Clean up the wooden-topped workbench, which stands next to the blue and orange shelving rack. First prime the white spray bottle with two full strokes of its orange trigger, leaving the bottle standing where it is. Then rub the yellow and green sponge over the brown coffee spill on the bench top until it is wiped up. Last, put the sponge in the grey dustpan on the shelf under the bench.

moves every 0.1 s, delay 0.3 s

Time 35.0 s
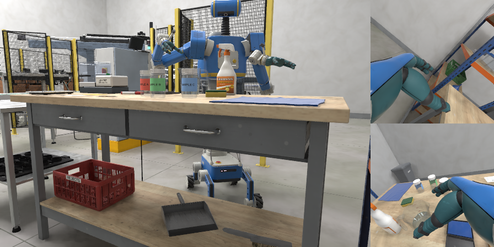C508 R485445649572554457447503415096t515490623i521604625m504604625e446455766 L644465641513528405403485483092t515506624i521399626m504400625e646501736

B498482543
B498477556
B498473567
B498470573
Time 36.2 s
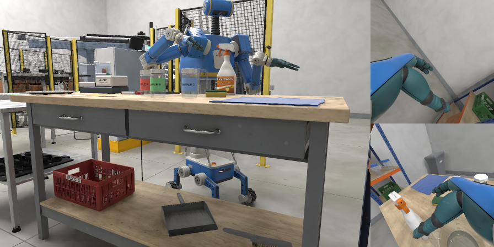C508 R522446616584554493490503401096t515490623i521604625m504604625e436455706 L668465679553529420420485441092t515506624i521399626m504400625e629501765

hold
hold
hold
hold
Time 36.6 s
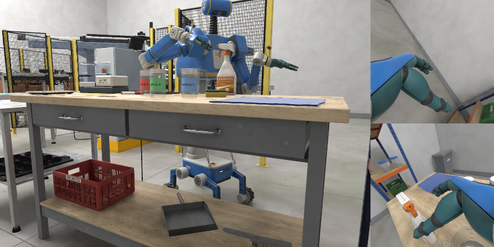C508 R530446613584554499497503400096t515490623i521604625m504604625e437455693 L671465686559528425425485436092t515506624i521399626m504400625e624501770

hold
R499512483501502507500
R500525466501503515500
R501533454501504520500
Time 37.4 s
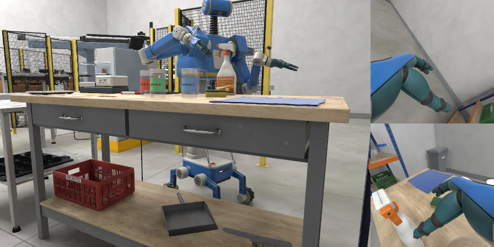C508 R530456600572569497493503400096t515490623i521603625m504604625e438448684 L671465686559529425425485436092t515506624i521399626m504400625e624501770

R499520451501504520500
R498518457500504517500
R497518465500504513500
R497521473500503510500e522492477
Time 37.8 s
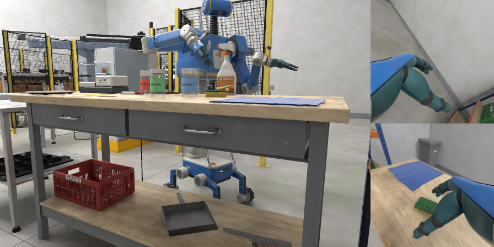C508 R529468580551586495486503401096t515490623i521603625m504604625e445434666 L671465686559528425425485436092t515506624i521399626m504400625e624501770

R499527482499502507500e515518483
R502531491
R502521498
R501507501500500501500
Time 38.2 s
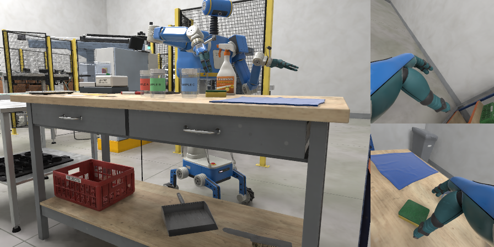C508 R527477566535594494482501402096t515490623i521603625m504604625e455420654 L671465686559529425425485436092t515506624i521399626m504400625e624501770

hold
hold
hold
hold
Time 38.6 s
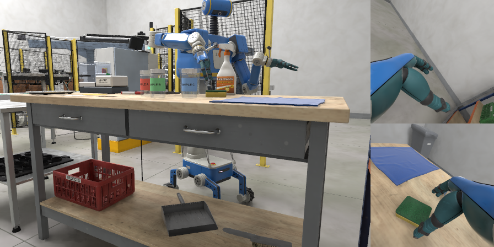C508 R528484564532594494482500402096t515490623i521603625m504604625e458428651 L671465686559528425425485436092t515506624i521399626m504400625e624501770

R506511497
R512524494
R516532493
R513528495
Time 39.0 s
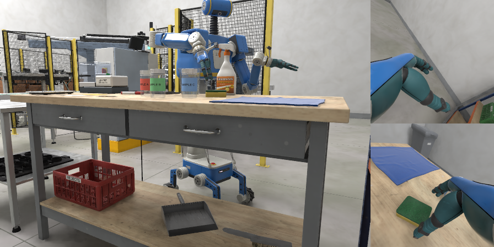C508 R528484564532594494482500402096t515490623i521603625m504604625e458428651 L671465686559528425425485436092t515506624i521399626m504400625e624501770

R511524498
R508518500
R504510501
hold
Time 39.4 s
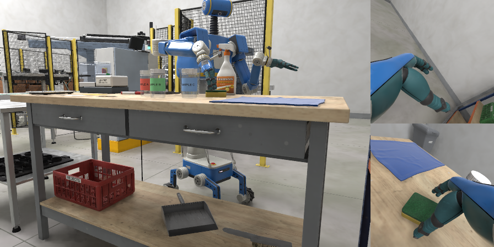C508 R534497562532595495482501402096t515490623i521603625m504604625e462439648 L671465686559529425425485436092t515506624i521399626m504400625e624501770

hold
hold
hold
hold
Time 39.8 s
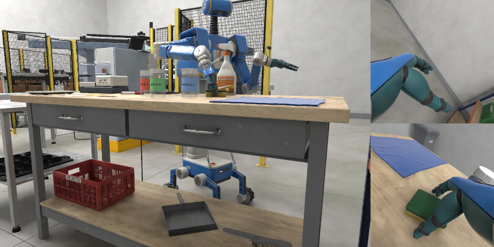C508 R535501561532594494482500402096t515490623i521603625m504604625e464443647 L671465686559528425425485436092t515506624i521399626m504400625e624501770

hold
R500497501
hold
hold
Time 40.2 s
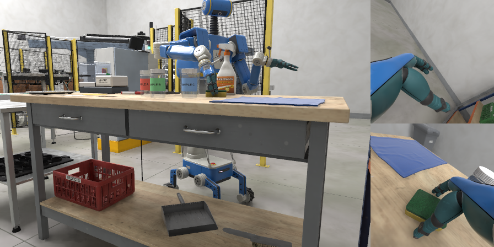C508 R535501561532594494482500402096t515490623i521603625m504604625e464443647 L671465686559528425425485436092t515506624i521399626m504400625e624501770

hold
Rt500509501i500495500m500494500
Rt500515501i500489500m500488500
Rt500513500m500488500
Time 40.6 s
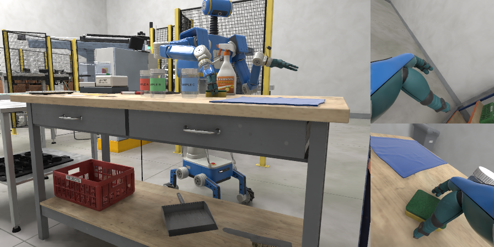C508 R535501561532594494482500402096t515490623i521603625m504604625e464443647 L671465686559528425425485436092t515506624i521399626m504400625e624501770

Rt500511500i500493499m500488500
Rt500512500i500491499m500488500
Rt500514500i500489500m500488500
Rt500512500i500489500m500488500
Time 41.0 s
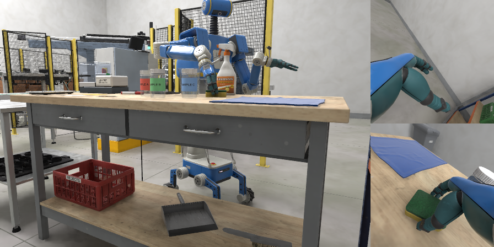C508 R535501561532594494482500402073t515504624i521592626m504592625e464443647 L671465686559528425425485436092t515506624i521399626m504400625e624501770

Rt500510500i500488500m500488500
Rt500497500i500488500m500488500
Ri500489499m500494499
Ri500494499m500501499
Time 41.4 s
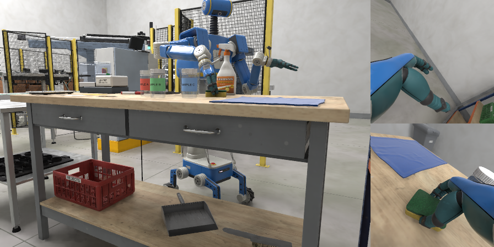C508 R535501561532594494482500402051t515514625i521581626m504580626e464443647 L671465686559528425425485436092t515506624i521399626m504400625e624501770

Rt500505500m500497499
Rt500514499i500494499m500494499
Rt501522498i500489498m500491498
Rt501522497i500488498m500492498
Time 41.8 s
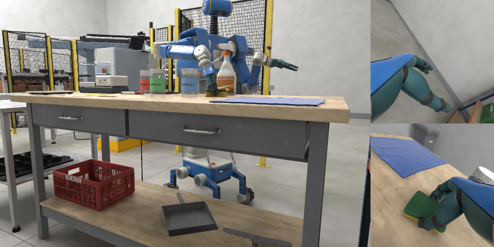C508 R535501561532594494482500402052t515508625i521573625m504576625e464443647 L671465686559528425425485436092t515506624i521399626m504400625e624501770

Rt501521496i499488497m500491498
R500495501t501519496i499488497m500490498
R496476502499502499500i500489497m500490498
R491455502499505499500t500516497i500489498
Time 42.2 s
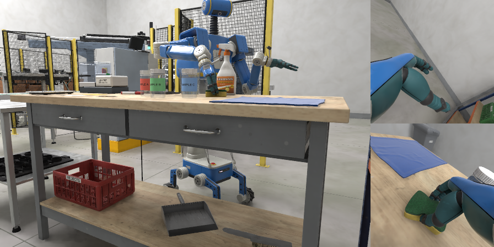C508 R535501561532594494482500402035t516519624i521567625m504570625e464443647 L671465686559528425425485436092t515506624i521399626m504400625e624501770

R482442503499508500500t500515497m500492498
R474445505500511500500t500512498i500492499m500493499e487460507
R466448505500514500500t500509499i500494499e486456512
R461454505500517500500t500507499i500496499e487456515
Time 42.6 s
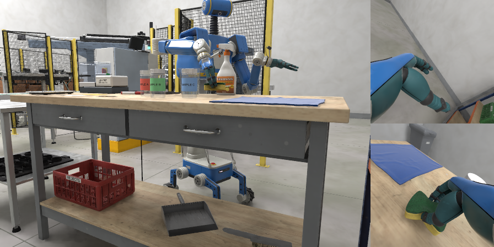C508 R533490561533594492477500403026t516523624i521563624m504565625e462438648 L671465686559528425425485436092t515506624i521399626m504400625e624501770

R458458505500518500500t500506499m501495499e488466516
R455463506500519500500t500506499i500497499e486490516
R451465505500519500500t500506499
R447467504500518500500t500506500i500497500
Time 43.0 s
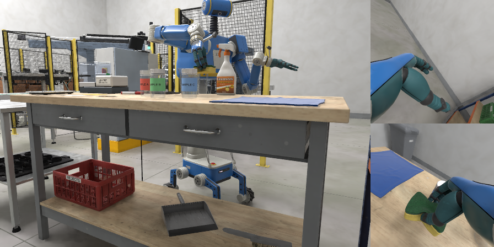C508 R519471562531594485458499409028t516520624i521563625m504564626e457420652 L671465686559528425425485436092t515506624i521399626m504400625e624501770

R445472503500516500500m500496499
R444477503500514501500t500507499i500497499
R443482502500511501500
R441487501500508501500t500507499
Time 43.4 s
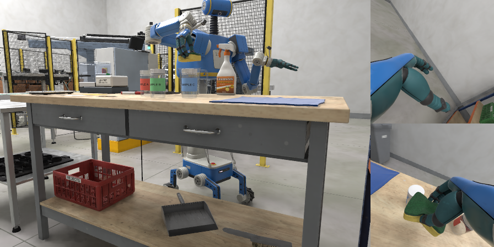C508 R500457563527594478438500422034t515516625i521564626m505565626e451420659 L671465686559528425425485436092t515506624i521399626m504400625e624501770

R440495501500508500500
R440502502500509500500
R441509504500512501500i500497500
R443514505500514501500
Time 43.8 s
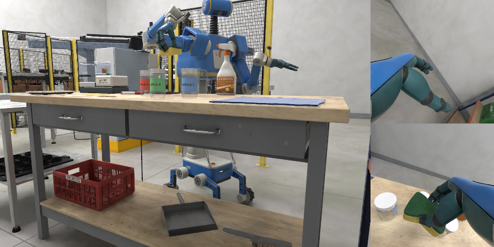C508 R477451563524594475427499431035t515515625i521565626m504565626e446427664 L671465686559528425425485436092t515506624i521399626m504400625e624501770

R445518506500516500500
R446521507500517500500
R447523508500518500500
R448525508500519501500
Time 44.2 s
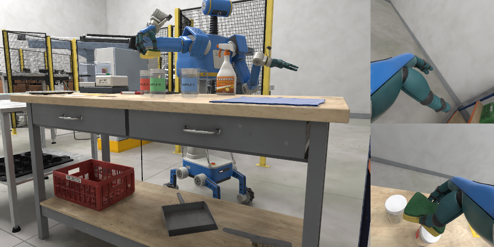C508 R454456563519594471417500444036t515514625i522565626m504565626e442432669 L671465686559528425425485436092t515506624i521399626m504400625e624501770

R450527508500519501500
R450530508500519500500
R454533507500518500500e504511496
R458536507500517500500e507515491
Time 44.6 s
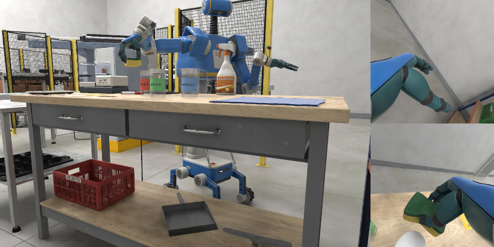C508 R432466566511594468406500466036t515514625i522565626m504565626e441435672 L671465686559528425425485436092t515506624i521399626m504400625e624501770

R464540506500515500500
R471542505500512500500
R480542505500508501500
R489536503500504501500
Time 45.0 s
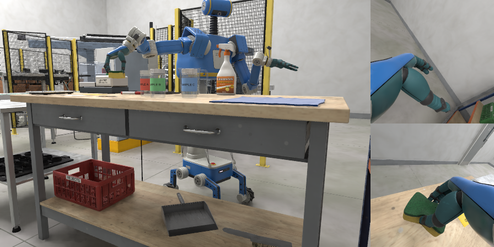C508 R414480568504594467400501490036t515514625i522565626m504565626e442439671 L671465686559528425425485436092t515506624i521399626m504400625e624501770

R496522502
hold
hold
hold
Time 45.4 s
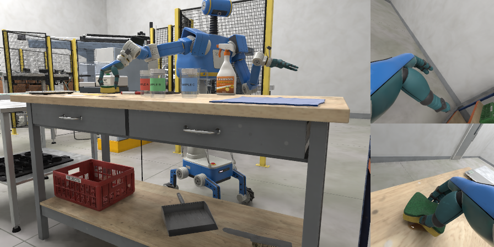C508 R407497568501594467400501500036t515514625i522565626m504565626e445445668 L671465686559528425425485436092t515506624i521399626m504400625e624500770

hold
R501506501
R500513500
R492512497
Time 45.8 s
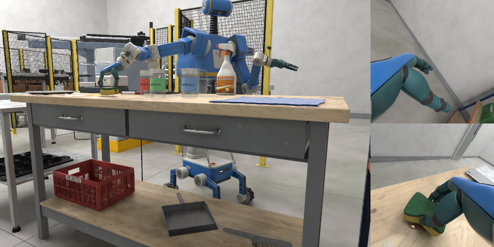C508 R407497569500594467400500500036t515514625i522565626m504565626e446446668 L671465686559528425425485436092t515506624i521399626m504400625e624500770

R484504496
R483501506
R489501517500501500500
R504501520
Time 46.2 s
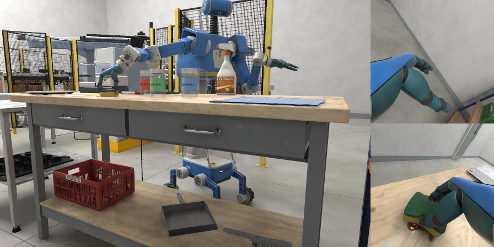C508 R405501567500594467400500500036t515514625i522565626m504565626e447447667 L671465686559528425425485436092t515506624i521399626m504400625e624500770

R521500516
R533500508
R535500500
R529500488
